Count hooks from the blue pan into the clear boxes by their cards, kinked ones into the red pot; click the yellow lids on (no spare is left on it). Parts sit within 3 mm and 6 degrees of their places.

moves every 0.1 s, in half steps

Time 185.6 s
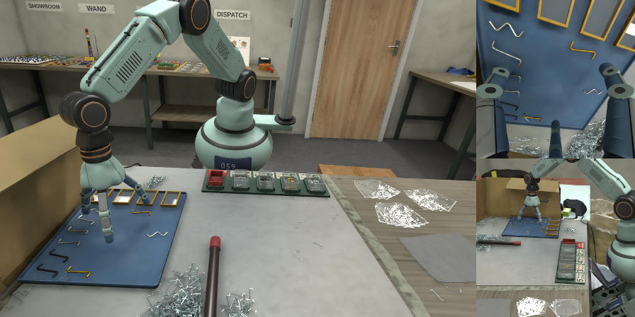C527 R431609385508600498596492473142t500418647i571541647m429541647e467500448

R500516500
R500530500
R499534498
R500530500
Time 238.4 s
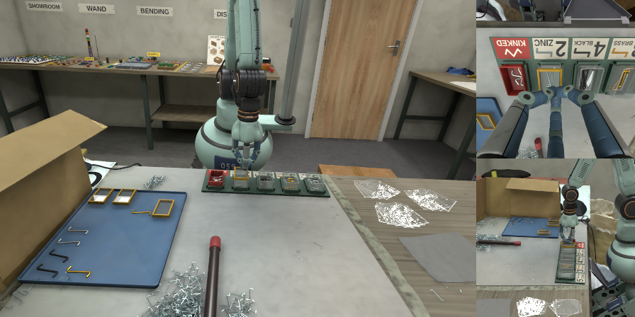C527 R510604443500600500586500448000t500496646i504505646m495504646e501467488

hold
hold
R487492490t500533471i463477456m539477454
R472484480t500519483i475484473m528484472
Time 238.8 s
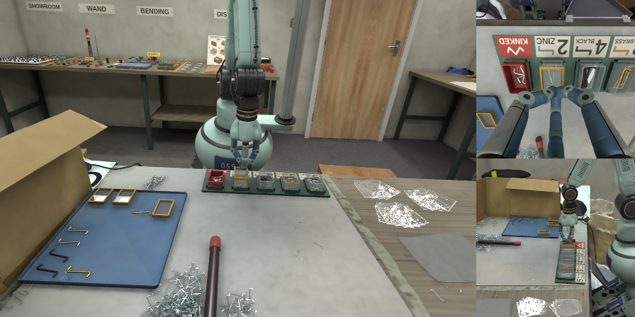C527 R508603441500600500586500448000t500496646i504505646m494504646e501467488

R449490463t500489497i504501495m498501494
R428500448t500470501i527515502m474516501
R411504436t500466502i530518503m471519502
R399504428i525515504m475516504
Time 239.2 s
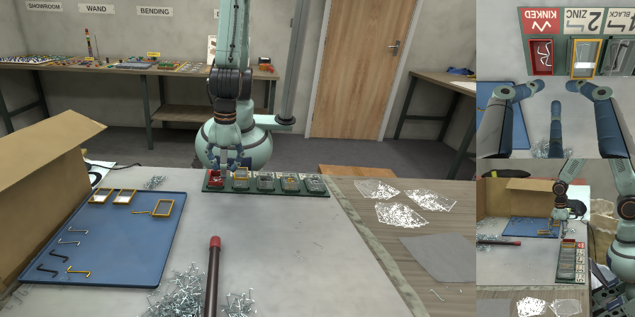C527 R491602429500600500586500448049t500466646i527517647m473517647e499469482

R397506427i512506501m488507501
R397508427t500497500
R397512427i501500500m499500500
R398518426
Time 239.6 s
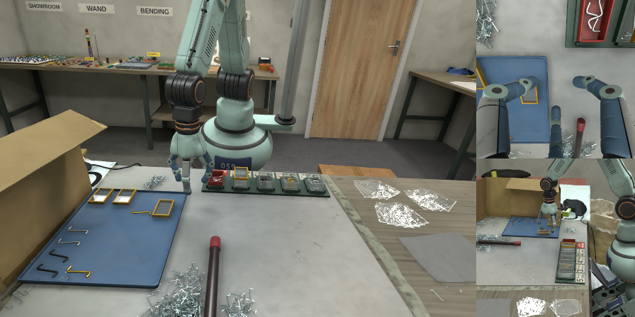C527 R469604413500600500586500448063t500460646i534520647m466521647e491476469

R411528436500502500500t500501501m500499500
R428534448
R450530465t500502500i499499500m501499500
R472522480
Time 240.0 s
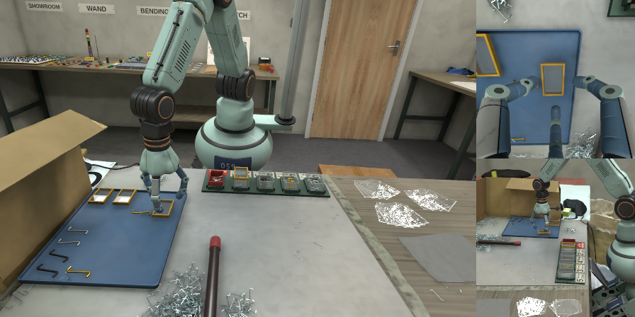C527 R455610403501600501585500448062t500461647i534520647m466520647e482485458

R487512490
hold
hold
hold
hold
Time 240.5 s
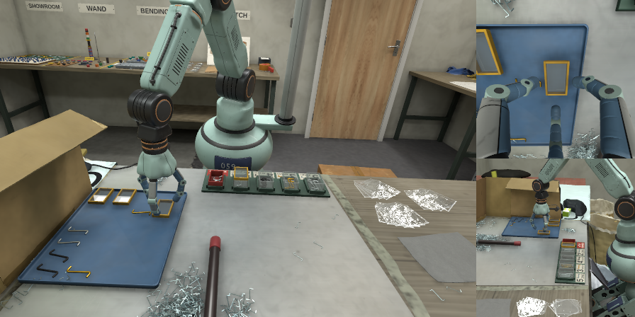C527 R454611403500600500585500448060t500462646i533519647m467519647e481486456

R503514501
R503528503498498501500
R502532504
R502526504
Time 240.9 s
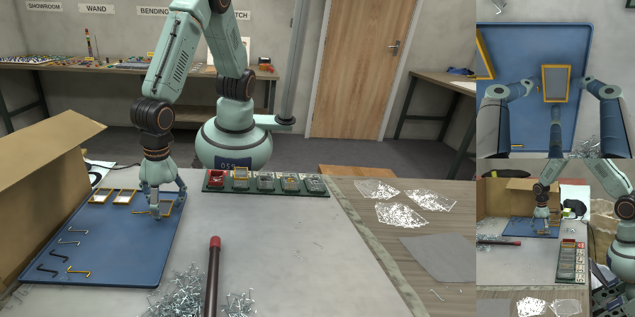C527 R454616403500600500586500448060t500462646i533519647m467519647e481488455

R501516502
hold
hold
hold
Rt500512500i489493500m511493500
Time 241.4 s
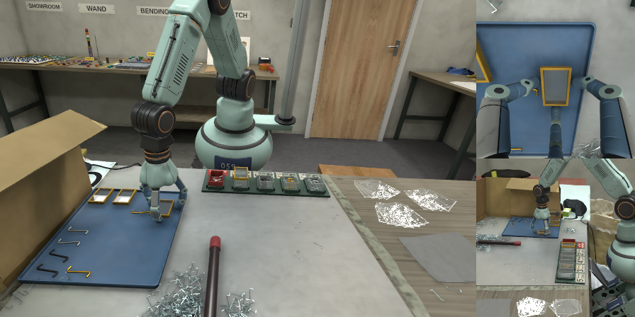C527 R454618403500600500586500448060t500462646i533519647m467519647e480489454

hold
Rt500512500i489493500m511493500
Rt500503499i495497498m504497498
Rt500509496i487492494m512493494
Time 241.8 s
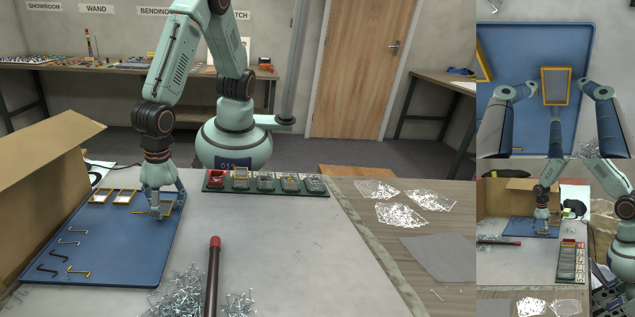C527 R454618403500600500586500448048t500468648i528517648m472516648e480489454

Rt500515493i479487489m520489490
Rt500517493i478487489m521489490
Ri479487490
Ri480487490
hold
Ri480486490m519490492
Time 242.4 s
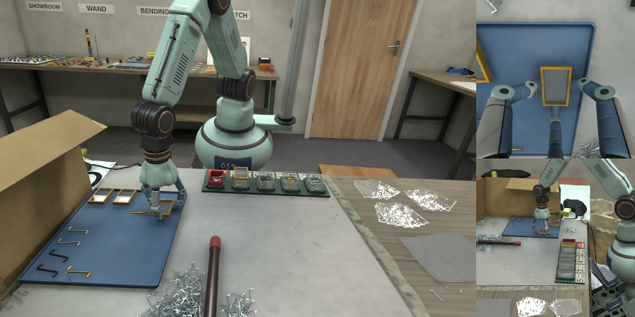C527 R454618403500600500586500448045t500469646i527516647m474515646e480489454

R500490500
R503470501
R517450508
R542436521
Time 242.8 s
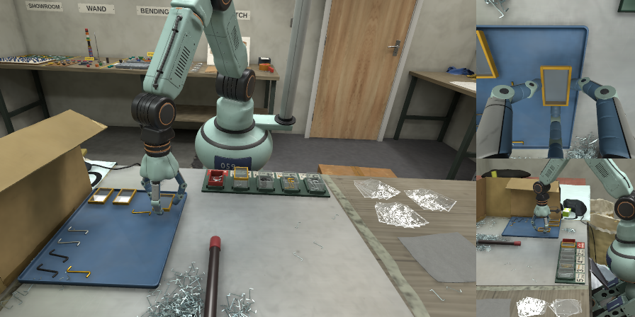C527 R456612404500600499586500448045t500469646i527516647m474515646e482485457

R572440536
R599462549
R616484557
R619496560
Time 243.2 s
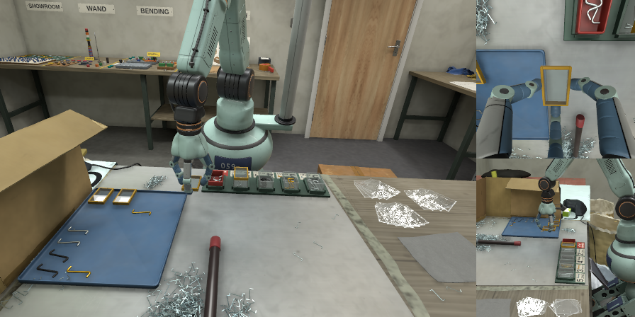C527 R476603414499600499586500448045t500469646i527516647m474515646e493475470

R619500560
R622502561502498499500
R619500558i480485490
R619500558
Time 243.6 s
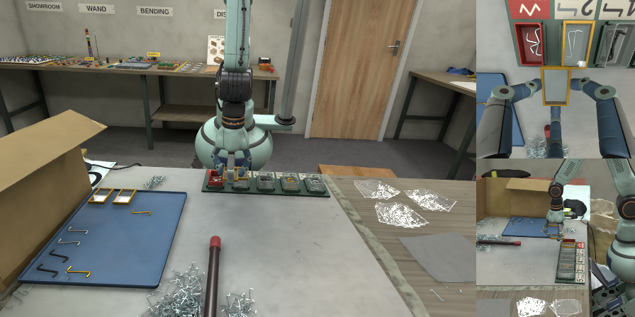C527 R502603427499600499586501449045t500469646i527516647m474515646e501470479

R611504555
R600508550
R577514537
R552518524499500498500
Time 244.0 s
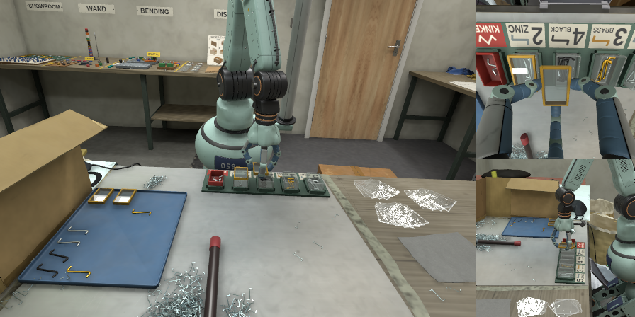C527 R521604437499600500586501449045t500469646i527516647m474515646e505469482

R527516512
R511508504
hold
R500500500
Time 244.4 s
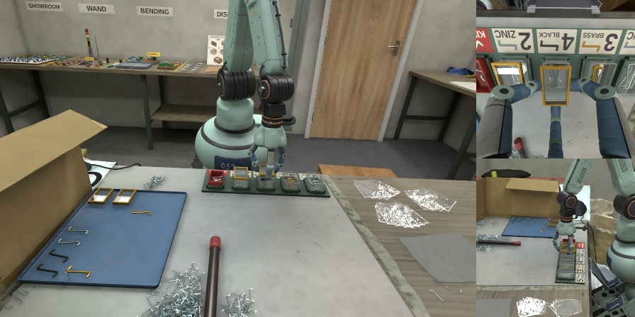C527 R527607440500600499586500449045t500469646i527516647m474515646e506470481

hold
hold
hold
R500508500
